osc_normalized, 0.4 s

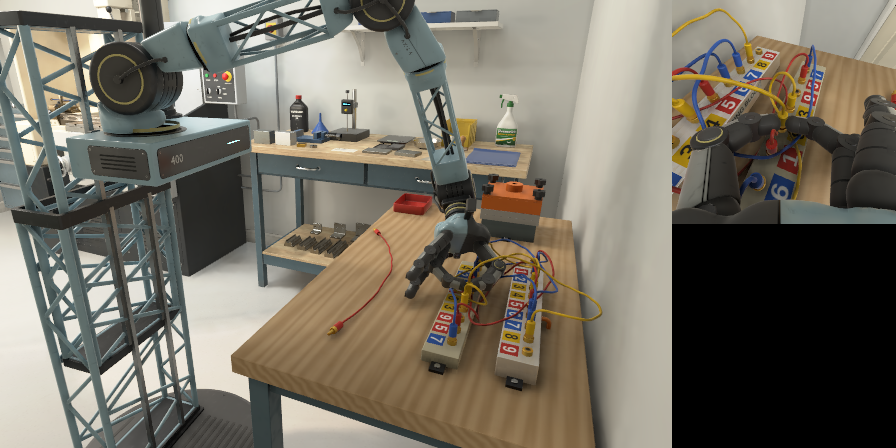R 732 56 930, 21 -86 -46, -97 -24 2, 5, tips 0 -17 159, 30 109 169, 0 12 161, -30 107 169. Base. Camera 752 -766 1350, -31 88 -35, 94 33 0

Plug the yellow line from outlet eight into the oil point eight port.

[-0.004, 0.002, 0.021, 0.000, 0.000, 0.000, 1.00, 0.000, 0.044, -0.036, 0.000, -0.031, 0.013, 0.000, -0.069, -0.055, 0.000, -0.054, 0.030, 0.000, 0.000, 0.000]
